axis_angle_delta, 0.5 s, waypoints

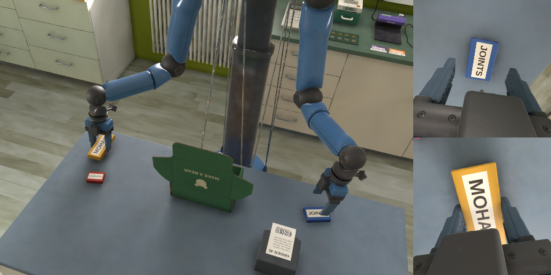R 423 -463 30, 18 0 -98, 4 -100 0, 54. L 451 389 89, 6 -16 -99, -93 -36 0, 77. Base. Camera 1298 213 1133, -68 -19 -71, -31 95 4

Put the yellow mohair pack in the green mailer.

right position: 0.5 9.8 5.1; rotation: 0.02 0.00 1.00 13.1; gripper: 4.9
left position: 0.0 0.0 0.0; rotation: -0.16 -0.98 0.13 0.1
base: 0.0 0.0 0.0
